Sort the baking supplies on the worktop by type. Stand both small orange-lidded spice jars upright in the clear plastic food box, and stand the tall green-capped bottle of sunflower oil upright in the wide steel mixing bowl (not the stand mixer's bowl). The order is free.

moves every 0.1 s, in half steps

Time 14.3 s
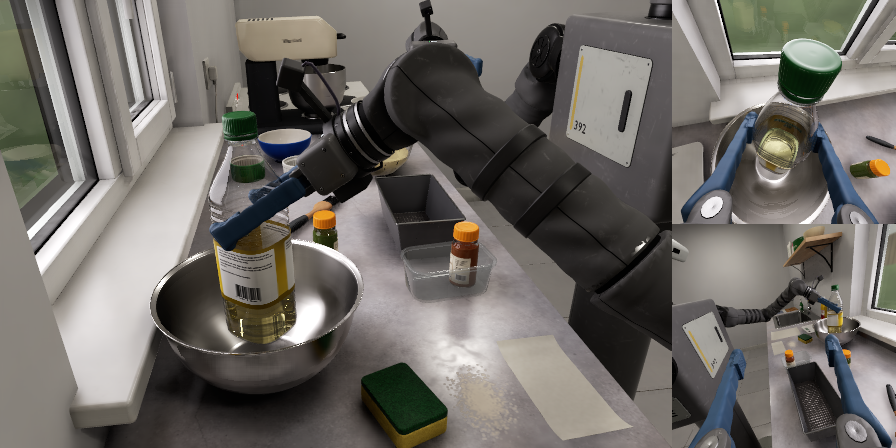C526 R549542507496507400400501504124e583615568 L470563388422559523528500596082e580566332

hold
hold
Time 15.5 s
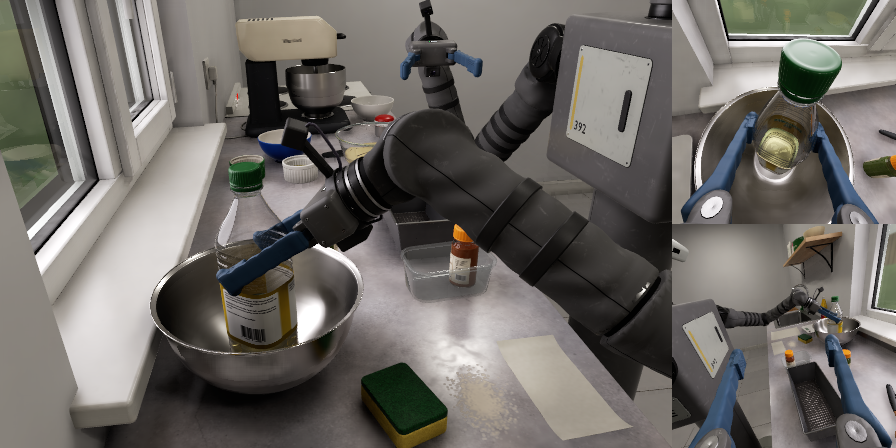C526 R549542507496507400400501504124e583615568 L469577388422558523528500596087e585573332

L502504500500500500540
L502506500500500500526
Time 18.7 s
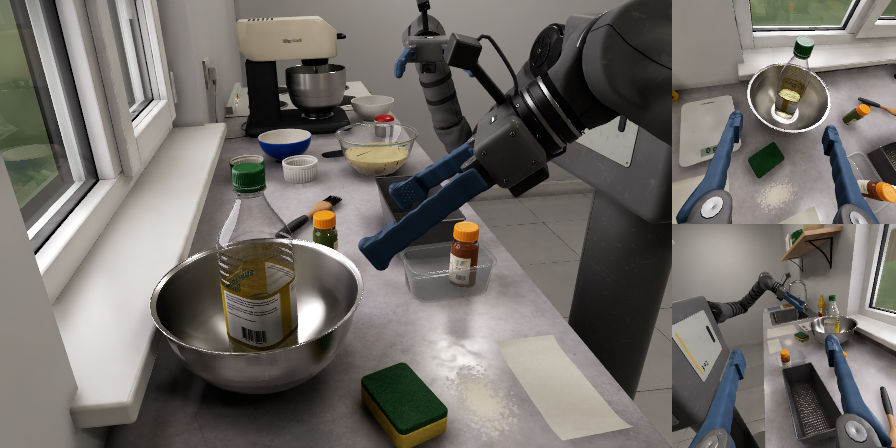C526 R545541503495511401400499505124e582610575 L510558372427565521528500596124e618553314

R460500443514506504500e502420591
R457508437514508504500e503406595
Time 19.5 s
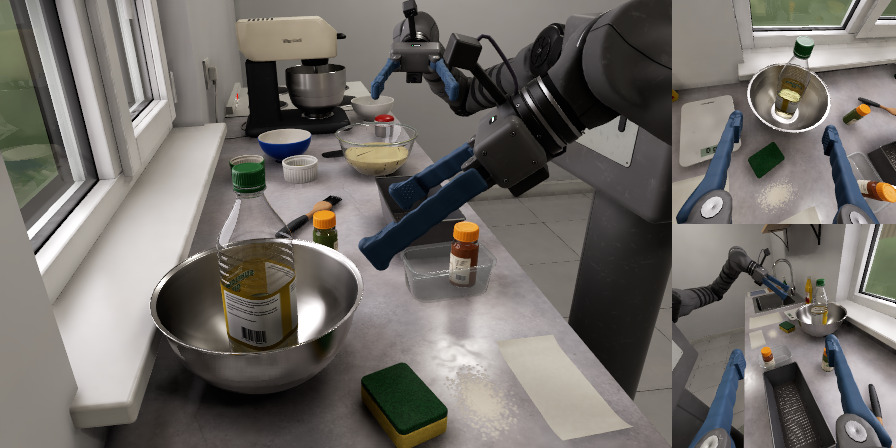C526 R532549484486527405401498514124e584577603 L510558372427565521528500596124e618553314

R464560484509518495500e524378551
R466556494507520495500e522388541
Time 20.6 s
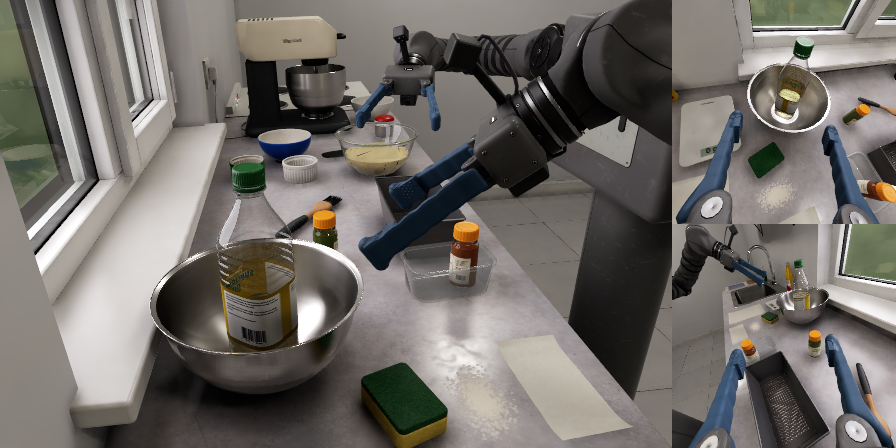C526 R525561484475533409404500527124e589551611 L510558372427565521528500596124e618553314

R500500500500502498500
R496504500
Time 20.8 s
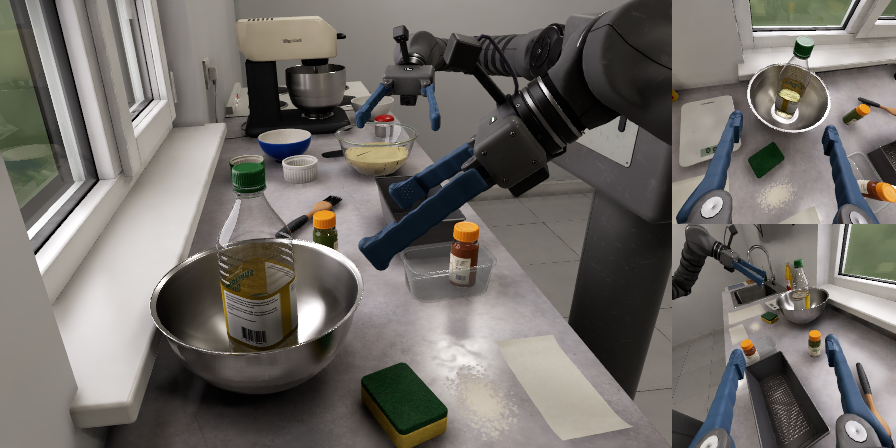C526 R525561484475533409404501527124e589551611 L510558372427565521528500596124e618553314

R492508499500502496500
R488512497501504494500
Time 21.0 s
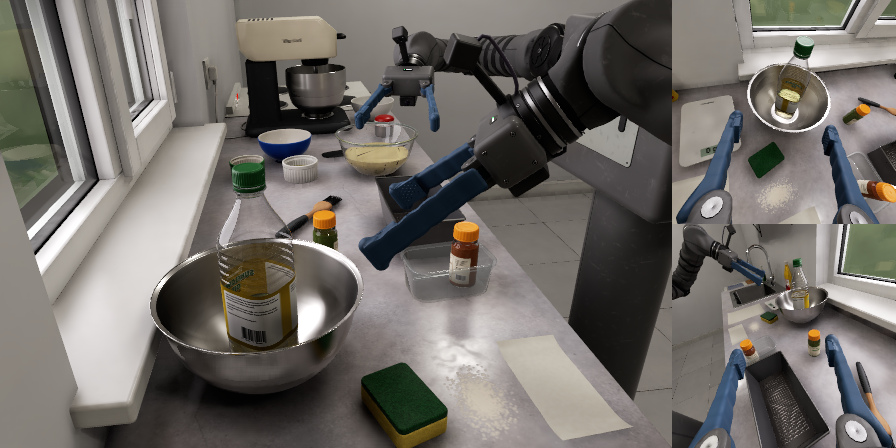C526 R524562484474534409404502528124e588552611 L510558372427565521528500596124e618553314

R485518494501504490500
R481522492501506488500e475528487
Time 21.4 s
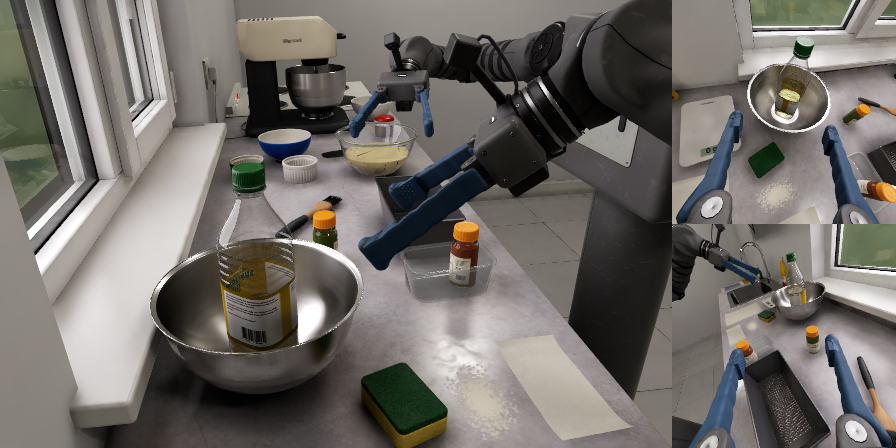C526 R521565483474536410405508530124e585556610 L510558372427565521528500596124e618553314

R471536473506506483500e449538474
R468540464508508483500e439536467
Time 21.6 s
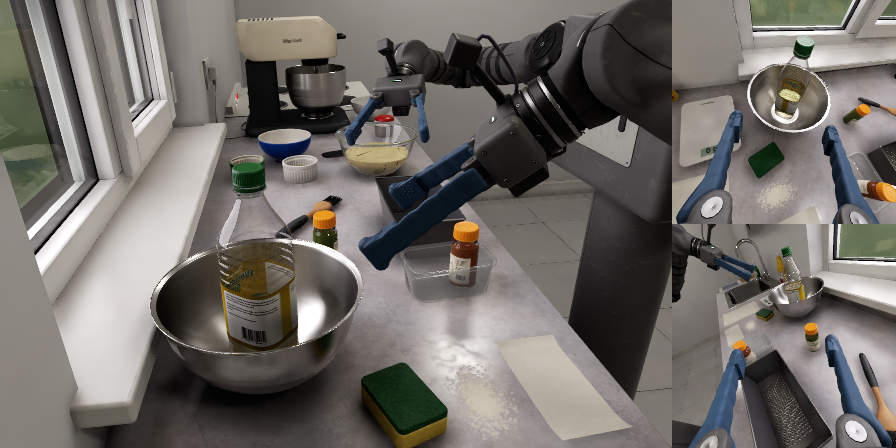C526 R519568481475538411406511532124e582559608 L510558372427565521528500596124e618553314

R467542458510508483500e430532462
R467544450512508483500e422524457
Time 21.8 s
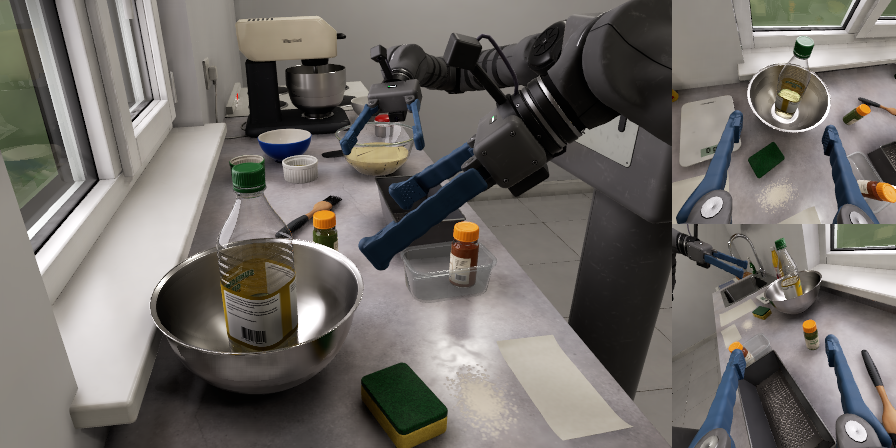C526 R517570478475541412407514534124e577562605 L510558372427565521528500596124e618553314

R466544446516508484500e415514452
R464542442518510486500e409504447
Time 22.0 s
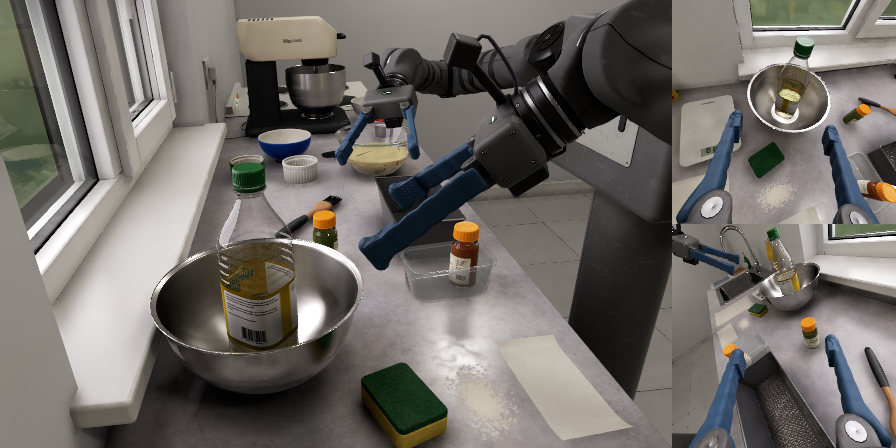C526 R514575473475546415409518536124e571564601 L510558372427565521528500596124e618553314

R462540441521512488500e408492443
R460538443523512493500e408480441
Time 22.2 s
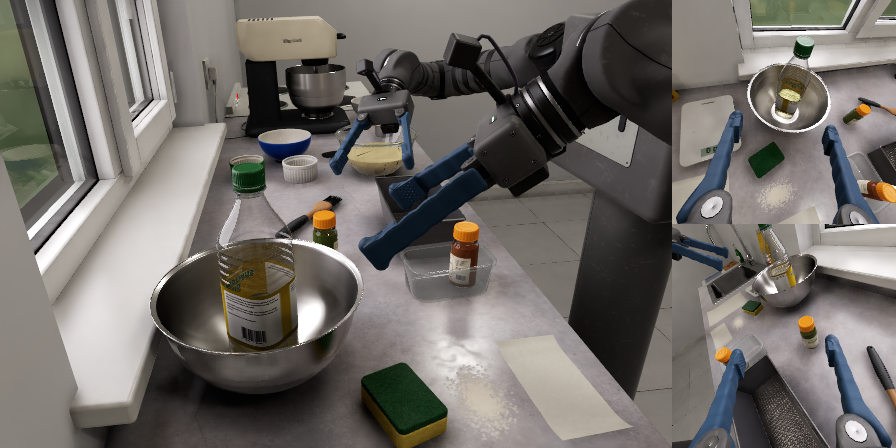C526 R511578469474551418410519540124e564564597 L510558372427565521528500596124e618553314

R460534447525514497500e410468439 L500500500500500500500
R457530453526514501500e416458440
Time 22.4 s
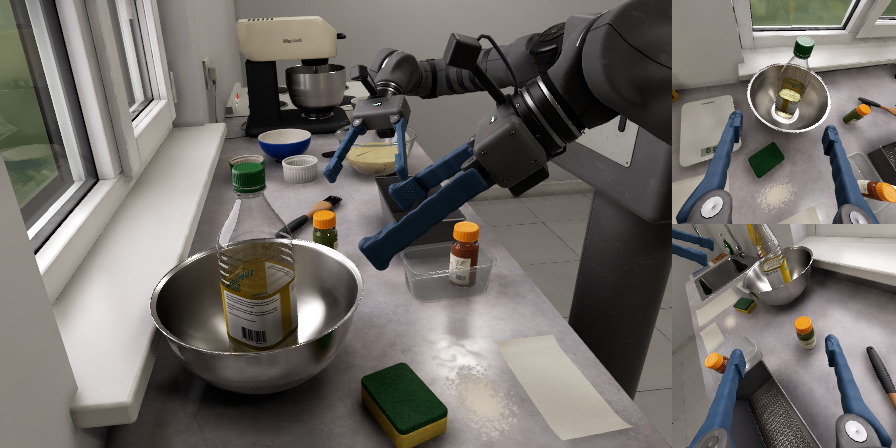C526 R509580465473555421411518543124e557562593 L510558372427565521528500596124e618553314

R458526459526516503500e422452443
R457520467524516505500e432448446
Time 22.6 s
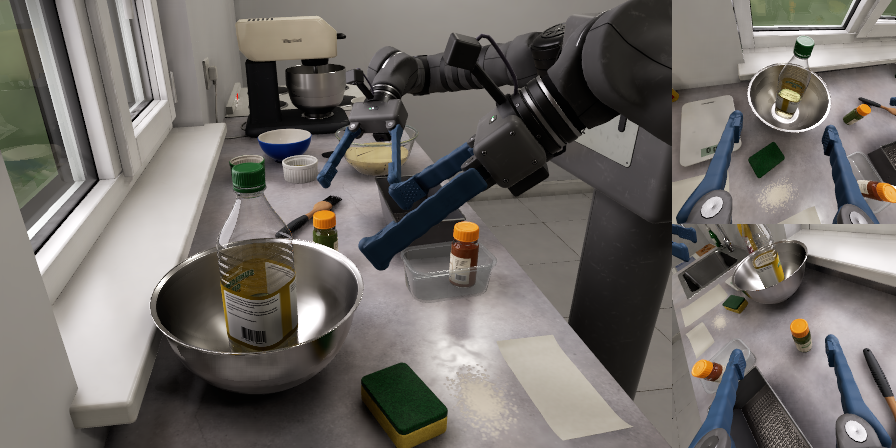C526 R506582462470560426413514547124e550559588 L510558372427565521528500596124e618553314

R459516473523516507500e439446449
R460510479519516508500e449446456
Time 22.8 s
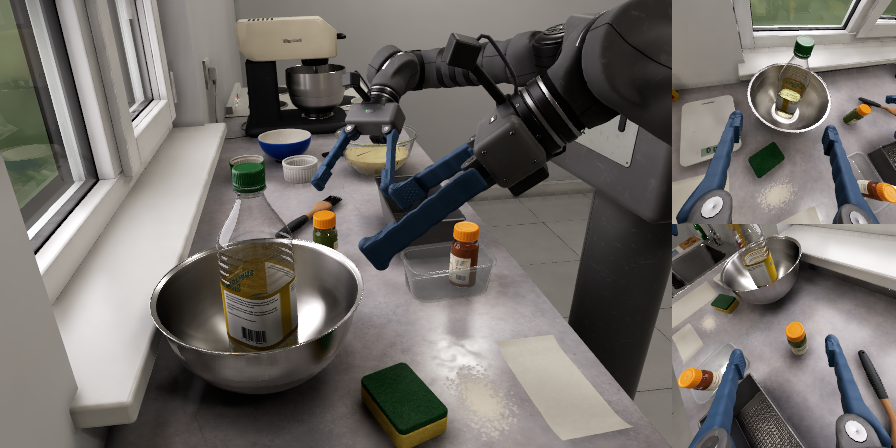C526 R502584459465565432415509553124e546555584 L510558372427565521528500596124e618553314

R463506486517514510500e458450461
R469502490513512510500e469458468
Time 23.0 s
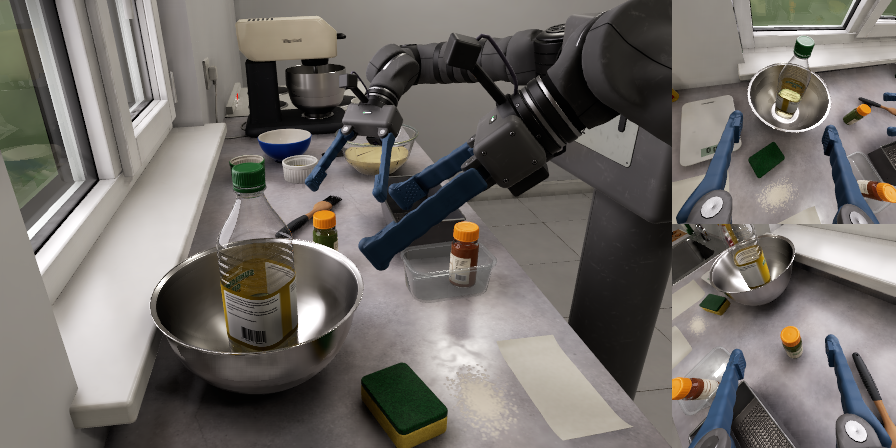C526 R499584458461567437417505556124e542551581 L510558372427565521528500596124e618553314

R476500495511510507500e477468475
R484500496e486478484
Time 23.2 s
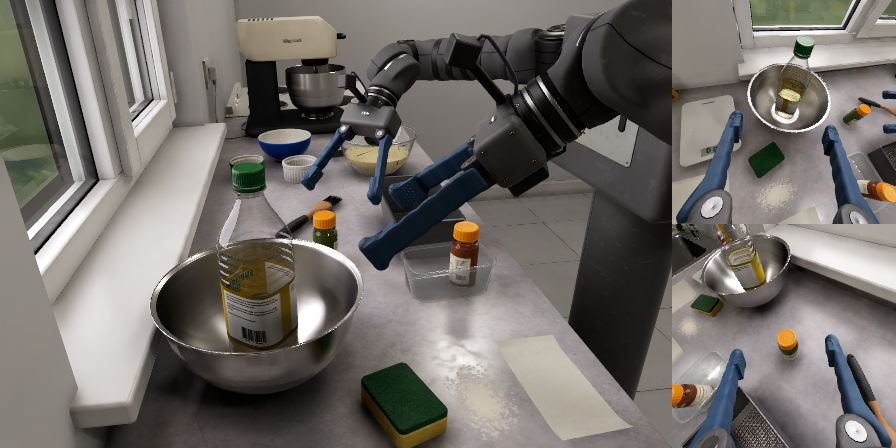C526 R498584458458567439418502558124e540548579 L510558372427565521528500596124e618553314

hold
R496500500
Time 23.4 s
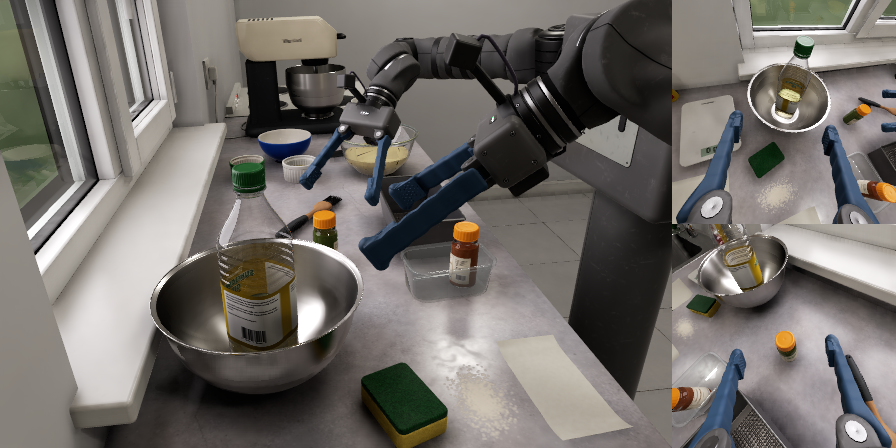C526 R497584457457568441419500559124e539547578 L510558372427565521528500596124e618553314

hold
hold
R491518489500500500460
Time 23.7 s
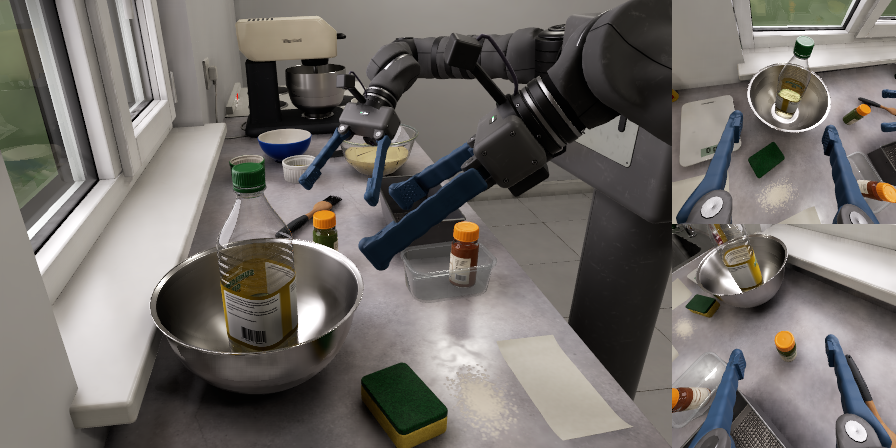C526 R496584457457568441419500559124e539547578 L510558372427565521528500596124e618553314

R484536480500500500460
R474558467502500500460
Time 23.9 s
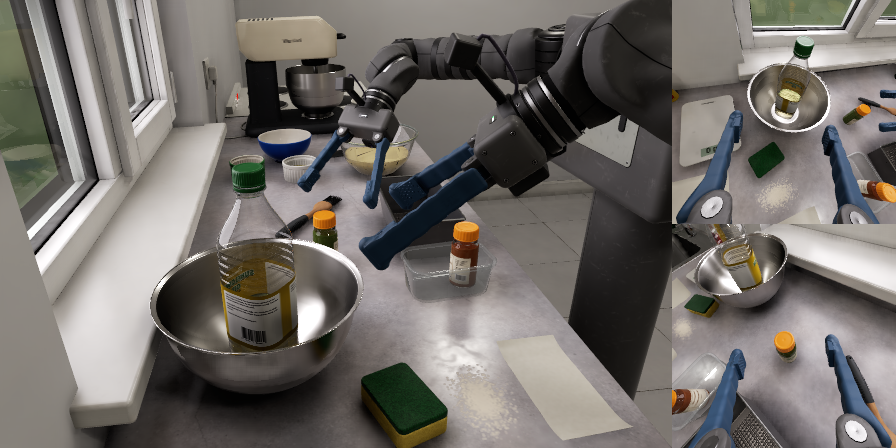C526 R496586456457568441419500559124e538548577 L510558372427565521528500596124e618553314

R470568462
R472566463500500500460
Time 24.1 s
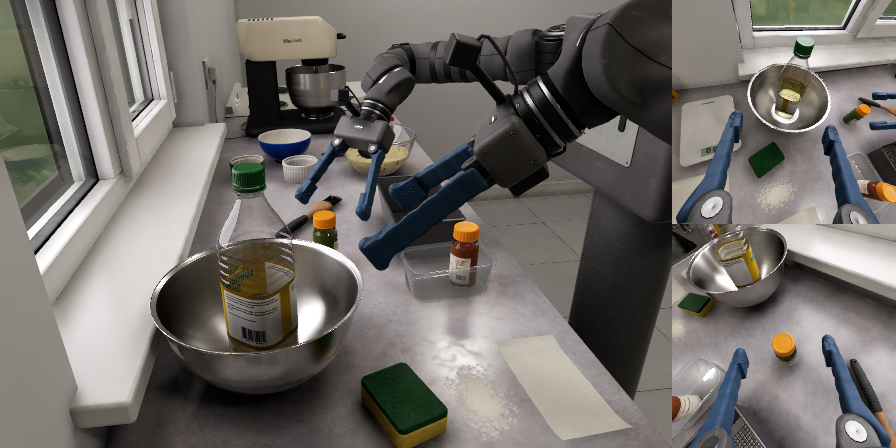C526 R493591454457569441419500559103e537551574 L510558372427565521528500596124e618553314

R477556469500500500477
R484536480
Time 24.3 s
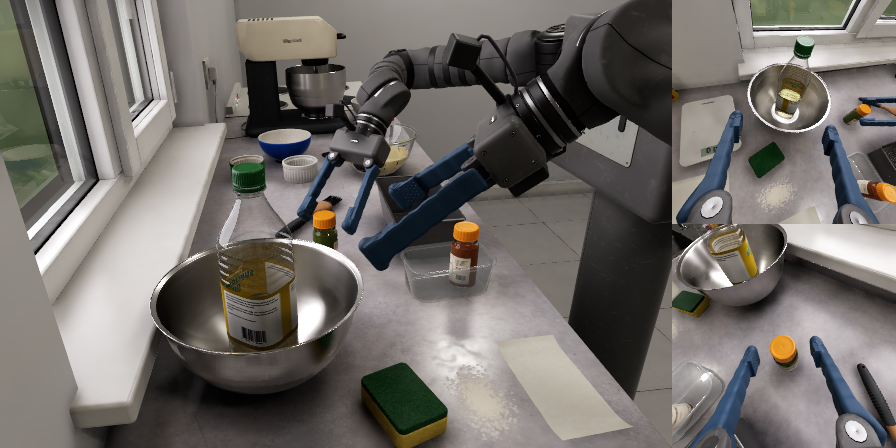C526 R491596451457569441419500559080e535554571 L510558372427565521528500596124e618553314

hold
hold
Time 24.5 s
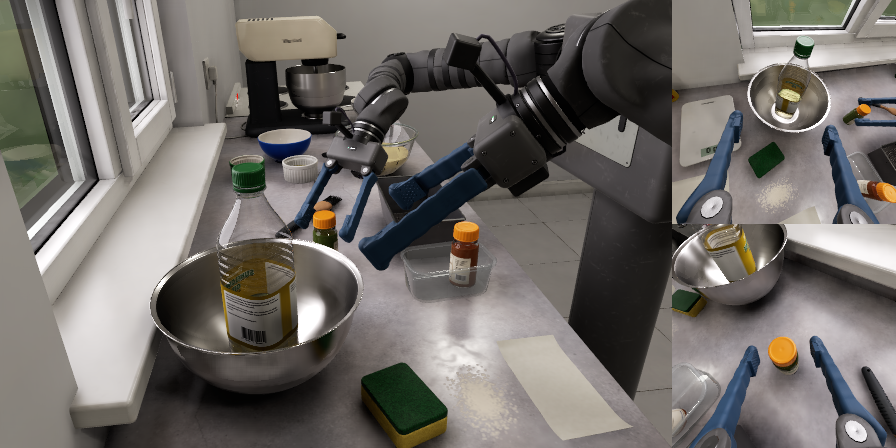C526 R490598450457569441419500559080e535555570 L510558372427565521528500596124e618553314

R500502498500502502460
R500500500500502502460
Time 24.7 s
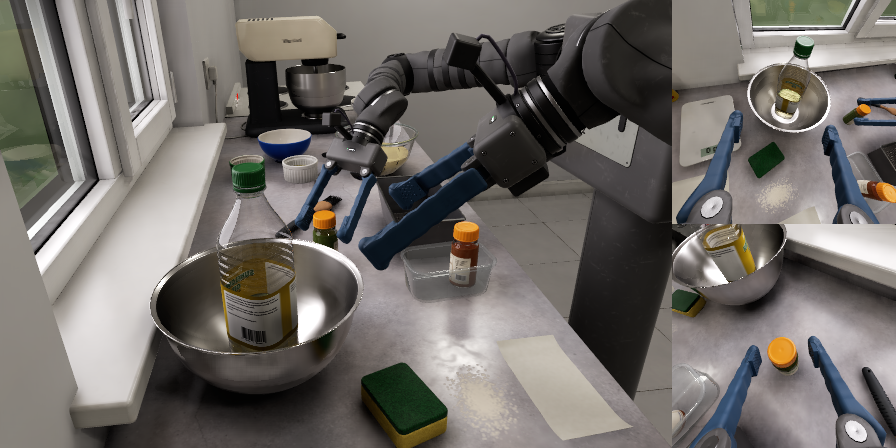C526 R490598449457569441419500559064e535555570 L510558372427565521528500596124e618553314

R500500500500500500460
R500500500500500500500
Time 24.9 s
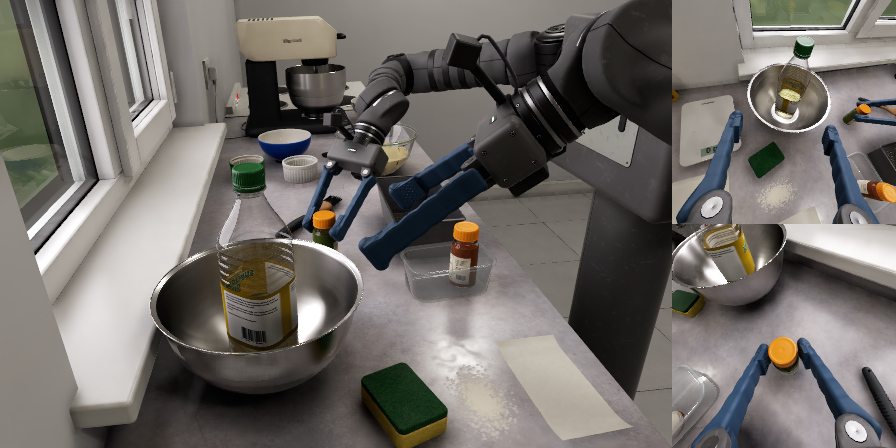C526 R490598449456568441419500559043e535555570 L510558372427565521528500596124e618553314

hold
hold
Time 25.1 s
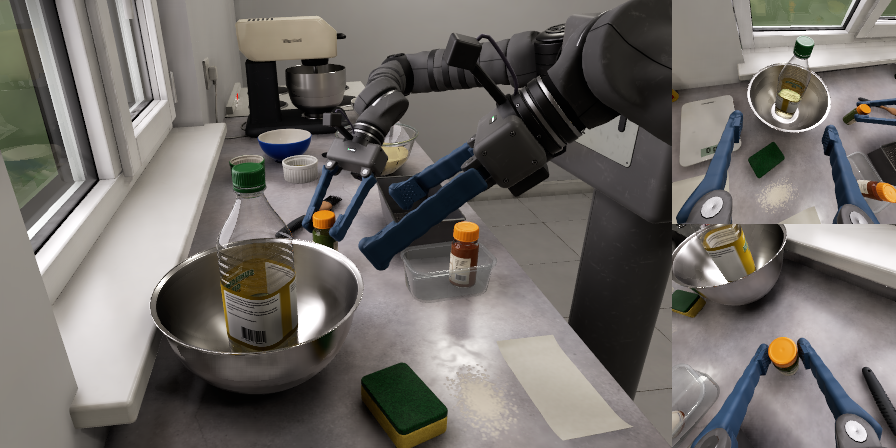C526 R490598449457568441419500559043e535555570 L510558372427565521528500596124e618553314

hold
hold
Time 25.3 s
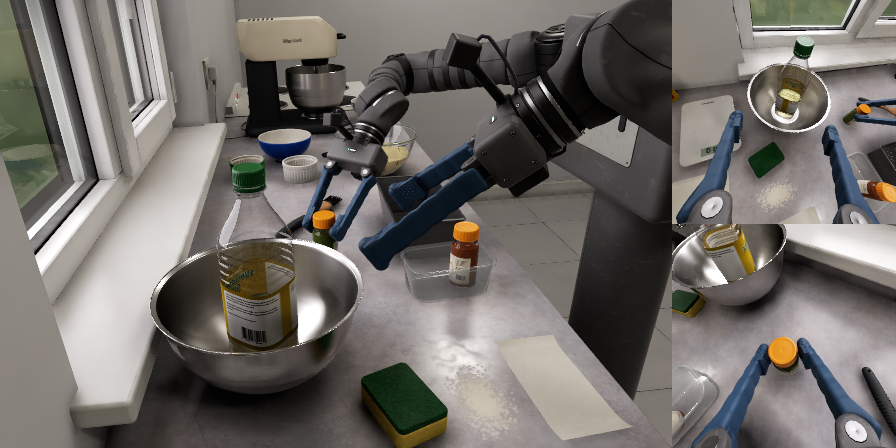C526 R490598449457568441419500559042e535555570 L510558372427565521528500596124e618553314

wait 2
R502480498
R509458495500502500500
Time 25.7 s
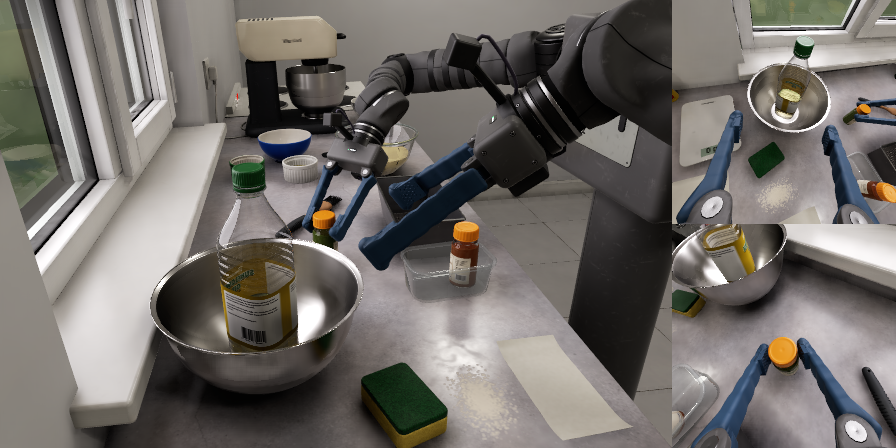C526 R490598449457569441419500559042e535555570 L510558372427565521528500596124e618553314

R528430485500512500500
R549416475500522500500e472446463
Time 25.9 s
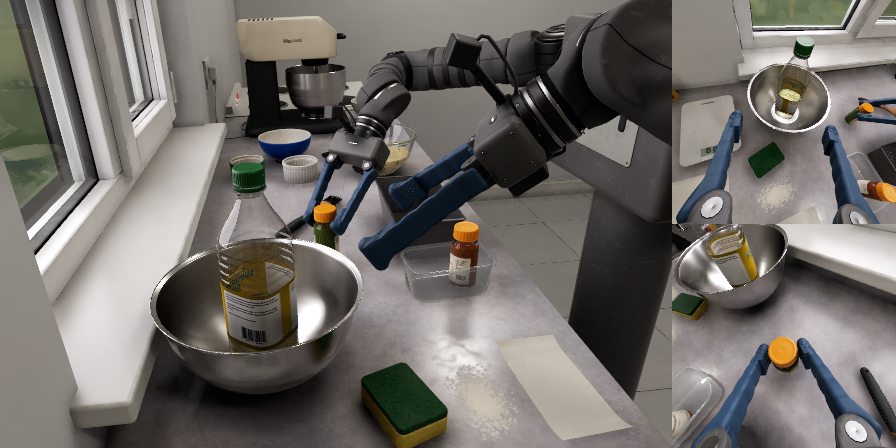C526 R491594449456568442420500560042e534553569 L510558372427565521528500596124e618553314

R573418464500534500500
R587432458500544500500
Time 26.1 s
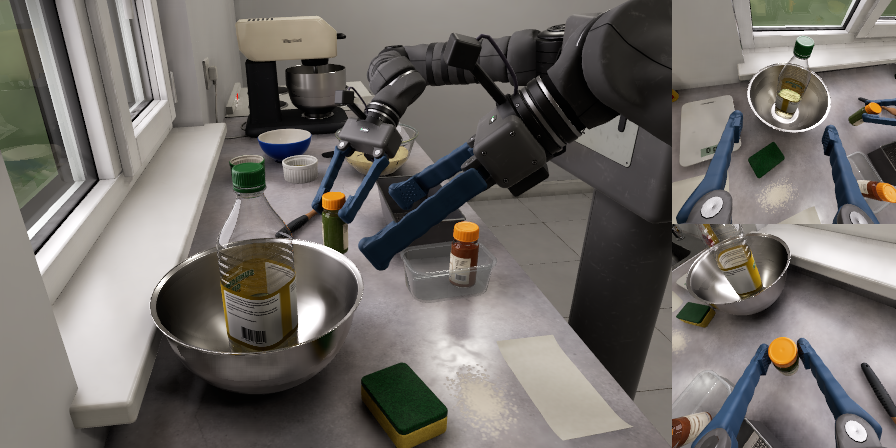C526 R496587446452568445425500566042e531549565 L510558372427565521528500596124e618553314

R598450453500550500500
R602462449500552500500e449386343
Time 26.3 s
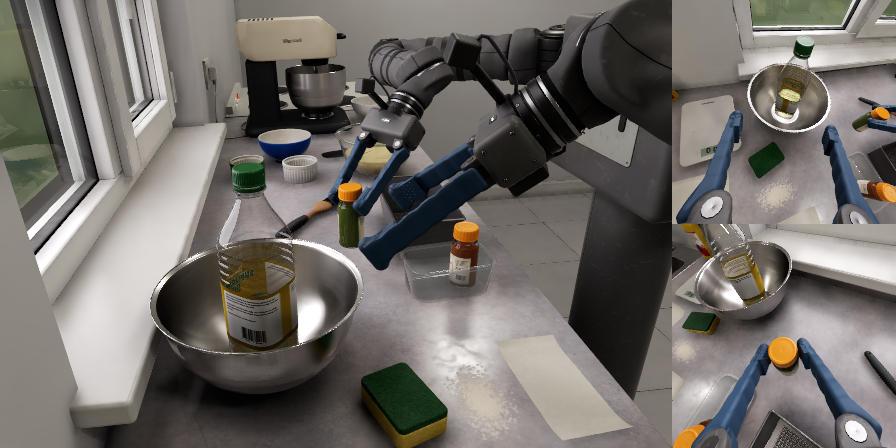C526 R503583443446569452433500575042e527544557 L510558372427565521528500596124e618553314

R607474448500554500500e462352317
R609480448500552500500e485330297
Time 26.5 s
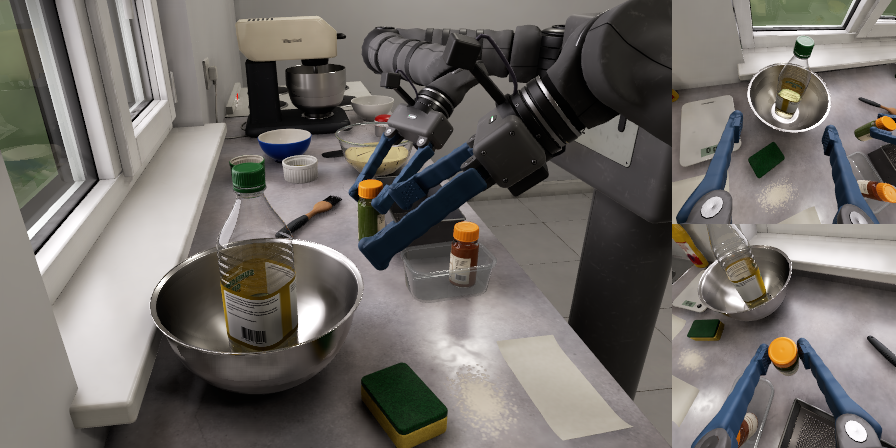C526 R511580439440568459444500583042e524534544 L510558372427565521528500596124e618553314

R608486450502544500500e509340296
R604492453502534500500e529362314
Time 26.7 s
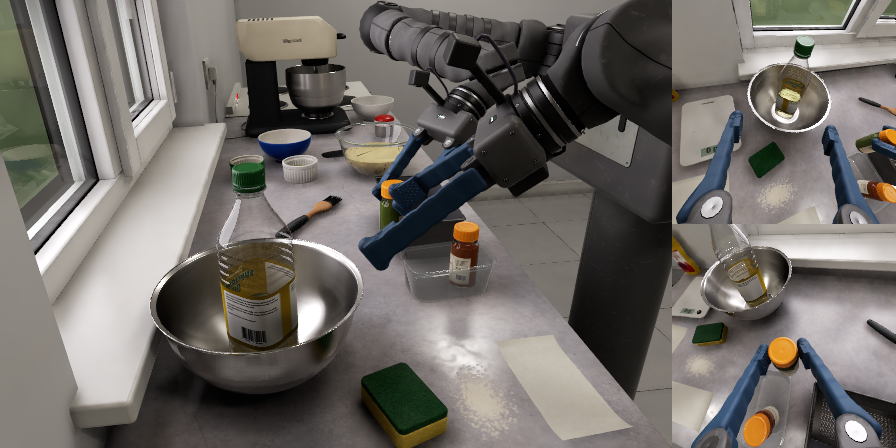C526 R520579435435568467456500590042e523522529 L510558372427565521528500596124e618553314

R585498461502522500500e537396355
R564506471e534426399
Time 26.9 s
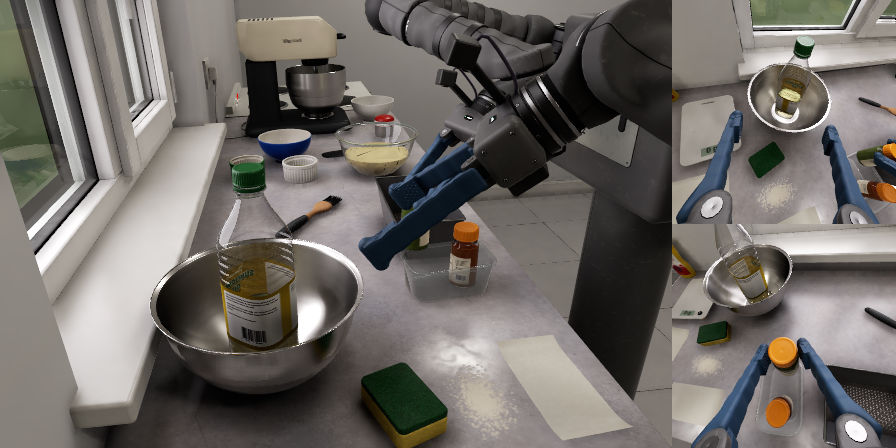C526 R527579431432568473462500593042e526512516 L510558372427565521528500596124e618553314

Re523458442
R519506492
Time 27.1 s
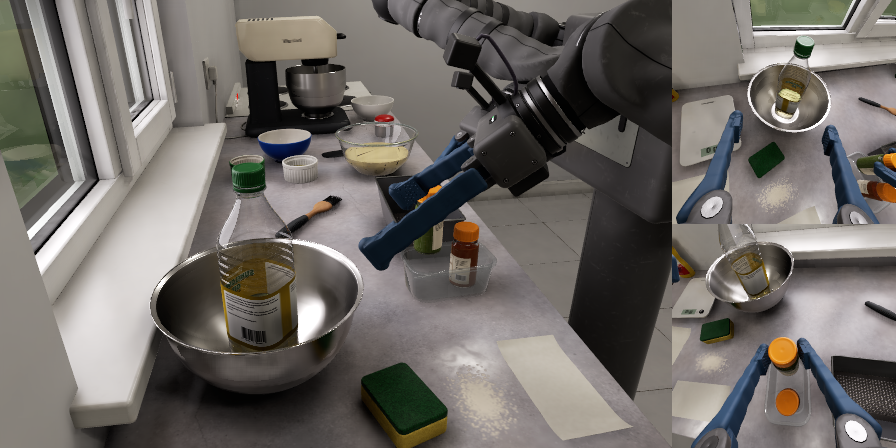C526 R531579429432568474464499593042e528508509 L510558372427565521528500596124e618553314

hold
hold
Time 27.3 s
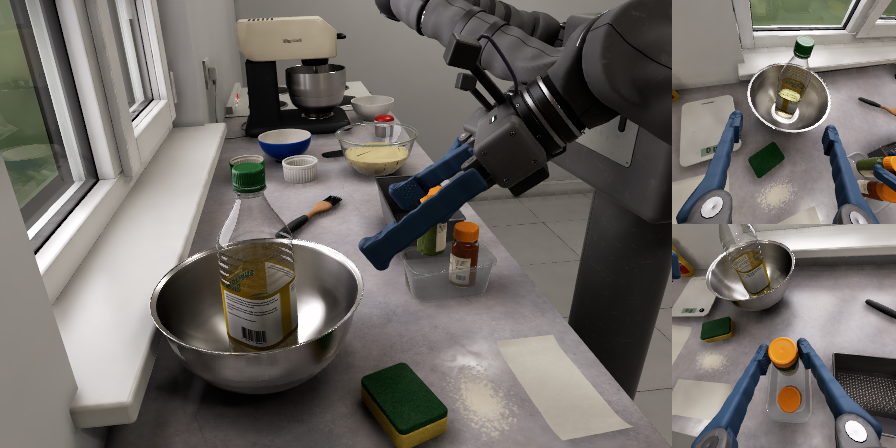C526 R532580429432568474465500594042e529507508 L510558372427565521528500596124e618553314

hold
hold
R500524498e506492487
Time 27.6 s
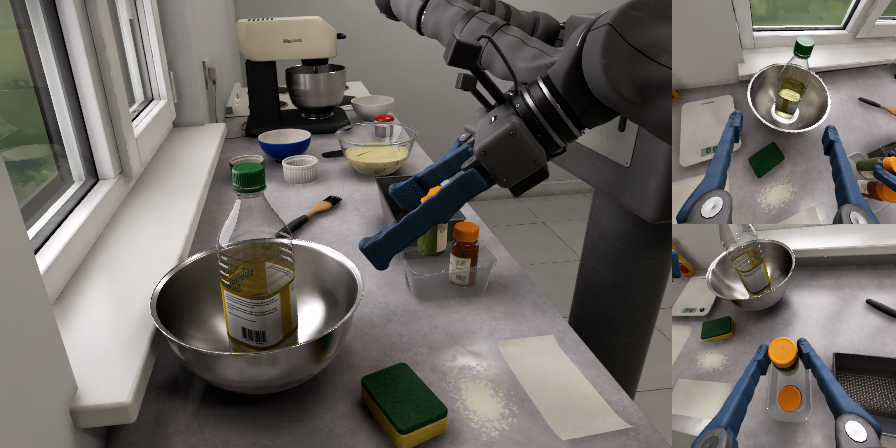C526 R532580429432569474464500593042e529507508 L510558372427565521528500596124e618553314

R500550498e511488471
R500578498e515488453
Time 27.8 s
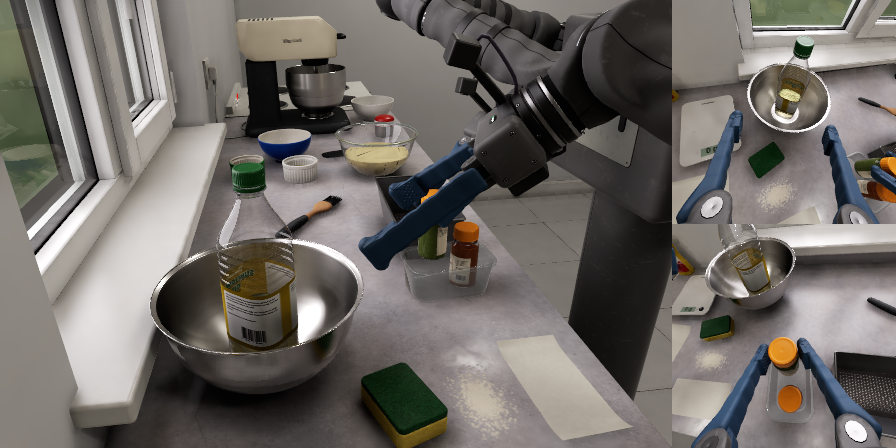C526 R532582429432569474464500593042e529506507 L510558372427565521528500596124e618553314

R500590498e516492445
R502582500500500500500e514498449
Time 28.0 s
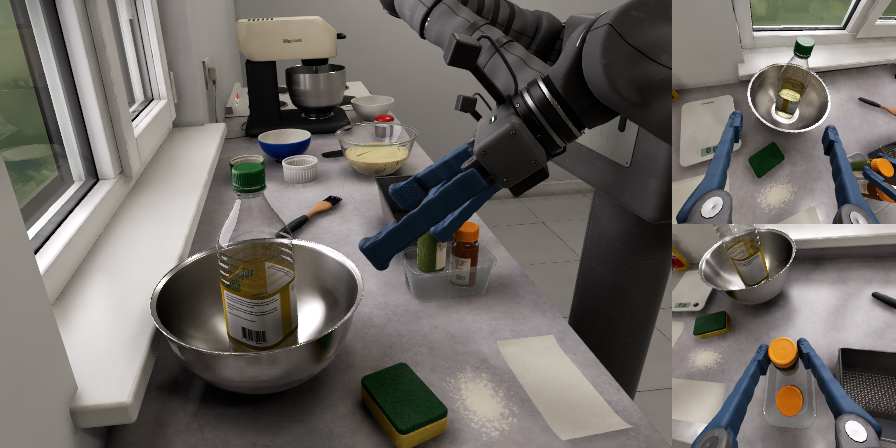C526 R532587429432568474464499593042e530505503 L510558372427565521528500596124e618553314

R502564500500500500524e510500461
R500538502e507500477
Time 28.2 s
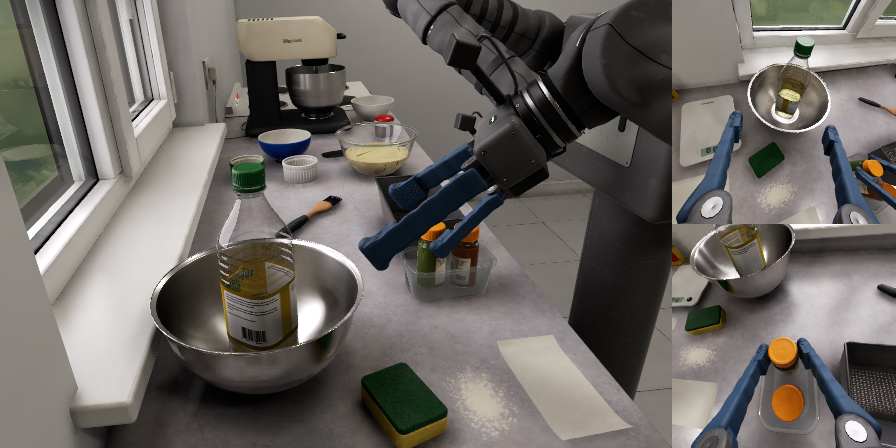C526 R532595429431568474465500593042e531505499 L510558372427565521528500596124e618553314

hold
hold
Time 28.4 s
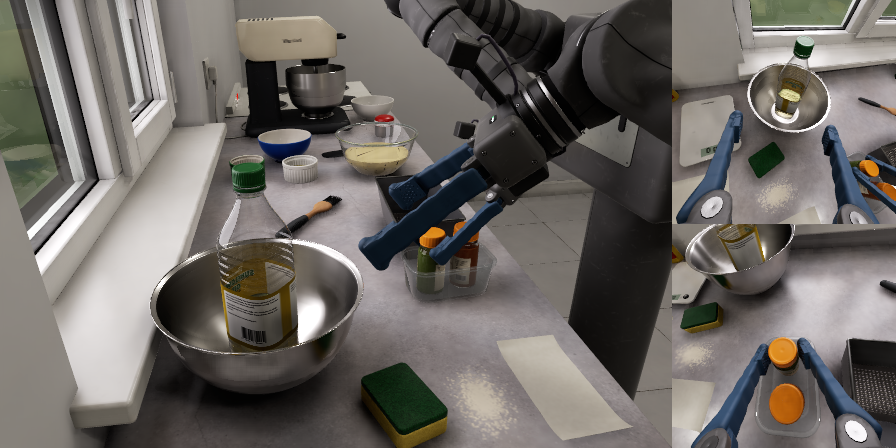C526 R532597429431568474465500594049e532505498 L510558372427565521528500596124e618553314

hold
hold
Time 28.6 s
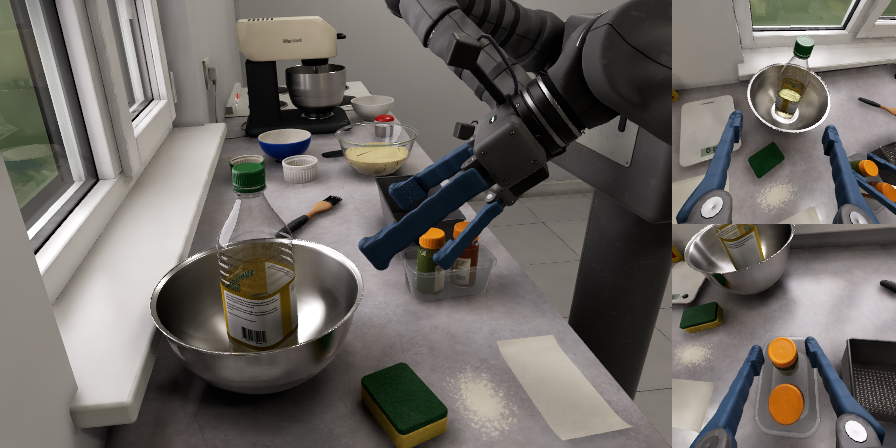C526 R532597429431568474465499594066e532505498 L510558372427565521528500596124e618553314

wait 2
R506482503e512476501
R511462505e522450504
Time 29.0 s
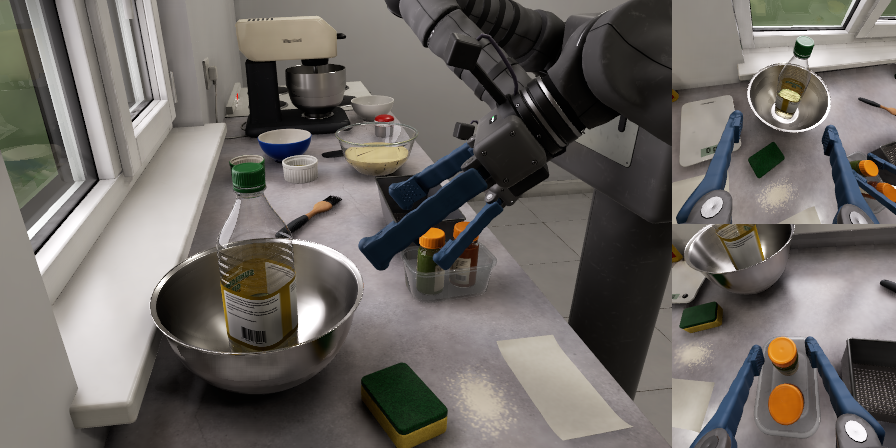C526 R532597429432568474465499594066e532505498 L510558372427565521528500596124e618553314

R521430508e530428518
R527408513500498500500e532422538
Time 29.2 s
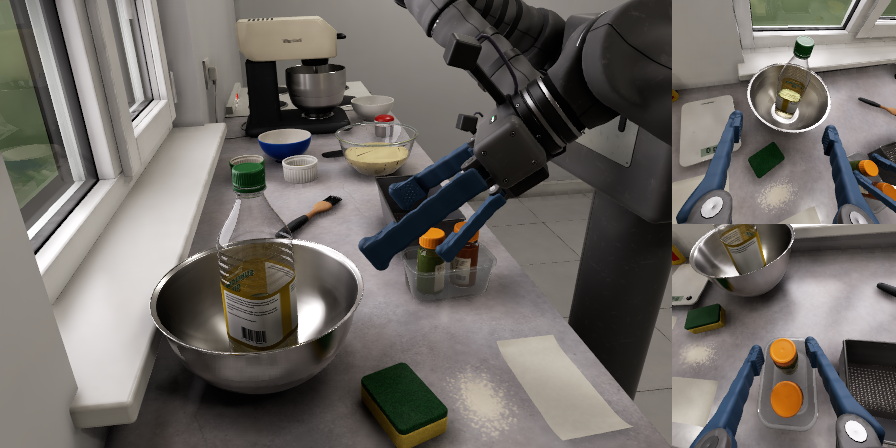C526 R533593429431568474464500593066e534500498 L510558372427565521528500596124e618553314

R528386517500492500500
R530374523500486500540
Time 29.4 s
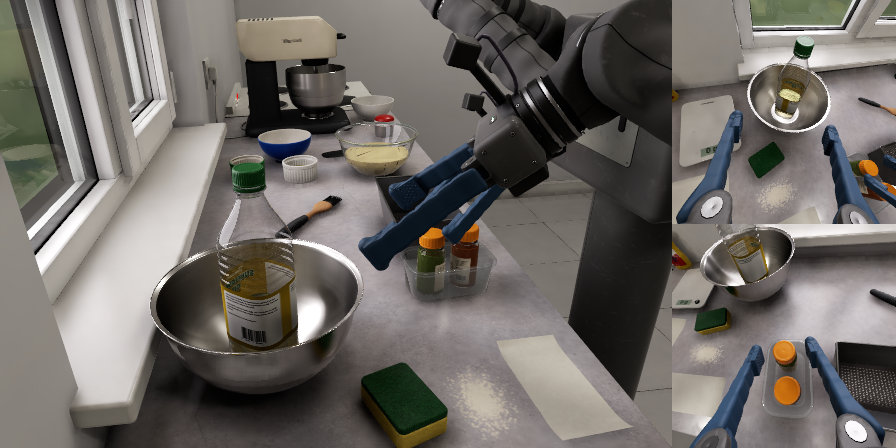C526 R535585430432568473463500593066e536494502 L510558372427565521528500596124e618553314

R527366525500482502540
R523362529498478502540
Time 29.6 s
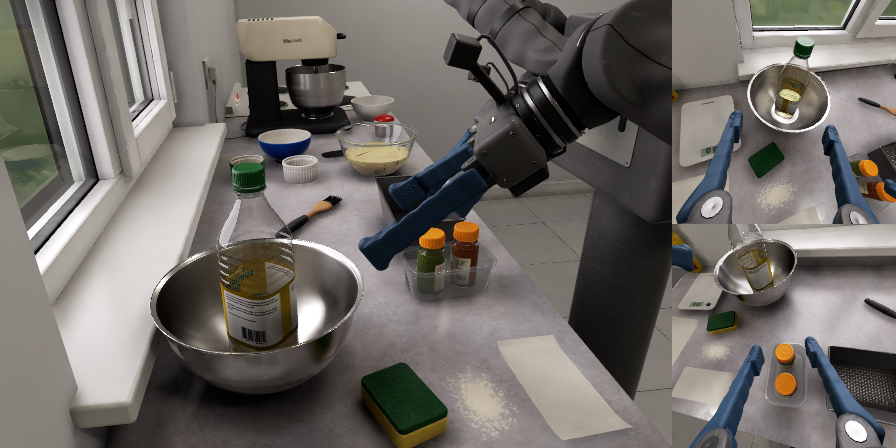C526 R538575432433568470459500591067e538488510 L510558372427565521528500596124e618553314

R519360530498478502540
R513362532498476502540
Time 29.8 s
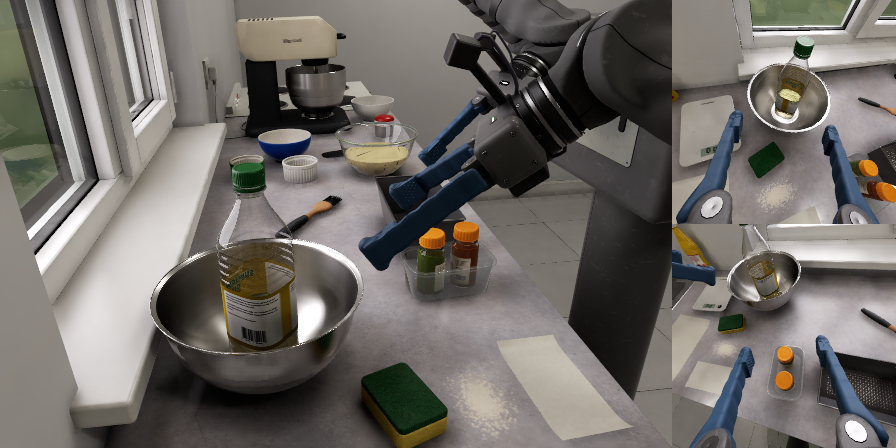C526 R539564434435568466454500589106e540484520 L510558372427565521528500596124e618553314

R508366533500478502500e537468637
R504376533500480502500e538476627
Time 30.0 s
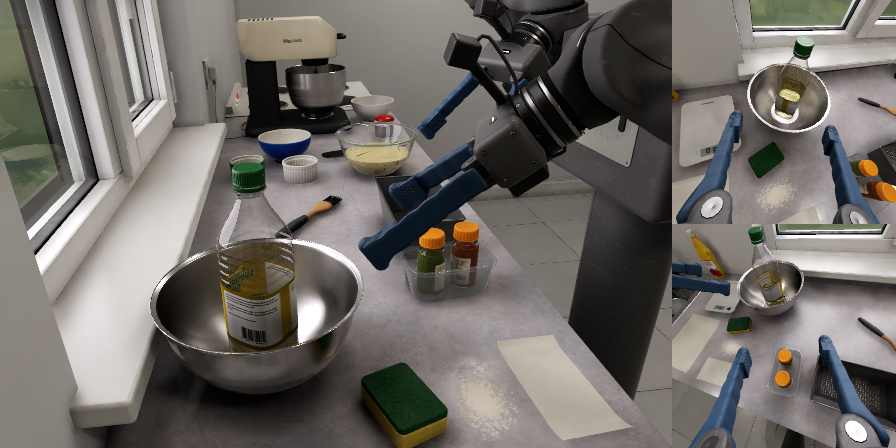C526 R540556436436567463450500587106e543481530 L510558372427565521528500596124e618553314

R503396530500484502500
R501420524498488502500
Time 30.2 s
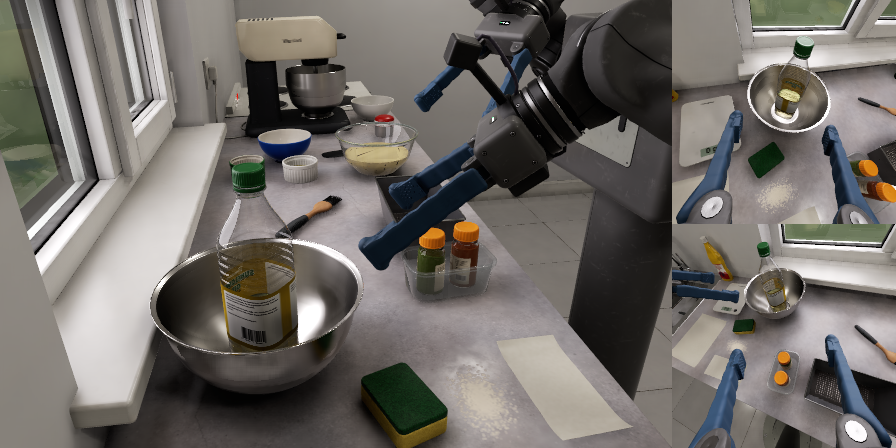C526 R540545440438567459444500583124e546479539 L510558372427565521528500596124e618553314

R500450514 L500500500
R499474508
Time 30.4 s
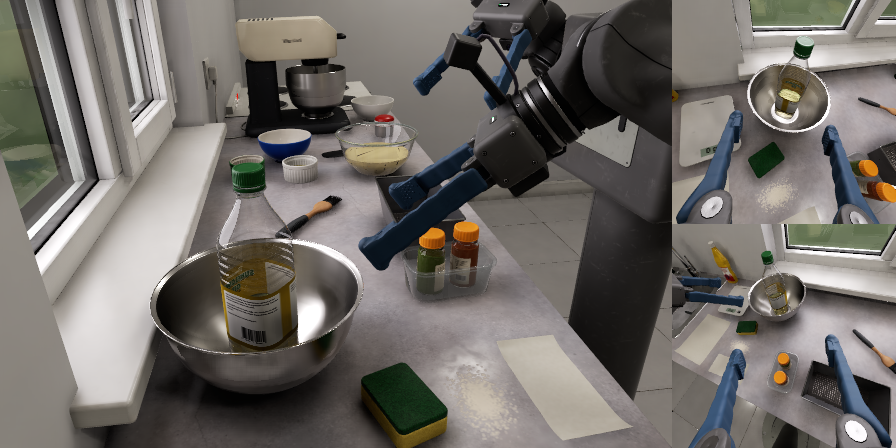C526 R540541441439566457443500582124e547479544 L510558372427565521528500596124e618553314

hold
hold
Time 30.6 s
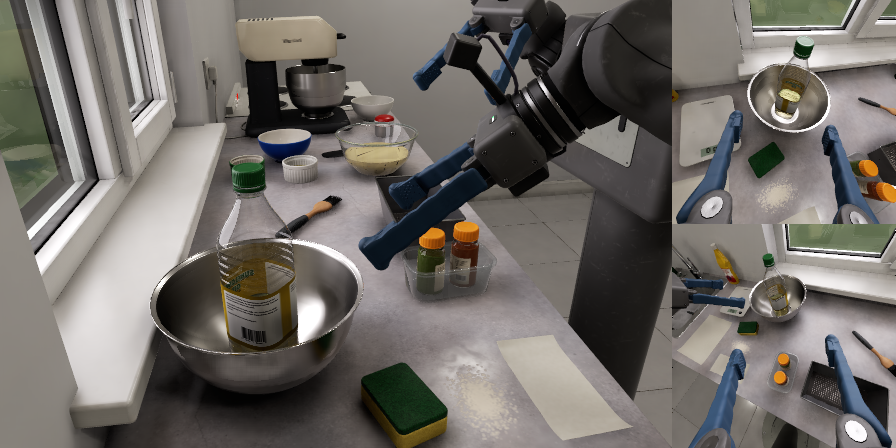C526 R540539441439566456442500581124e547479545 L510558372427565521528500596124e618553314

hold
hold
